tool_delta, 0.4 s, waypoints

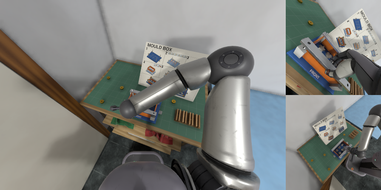R -25 482 254, 1 100 0, 35 -1 94, 18, tips 13 22 104, 21 53 106, 5 53 104, -9 36 46. Base. Head 0 54. Camera 1351, 0 81 58, 100 0 0

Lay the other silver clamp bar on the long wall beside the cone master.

R500501504500500500485t501509498i498495498m500497499r500500500 B500500500
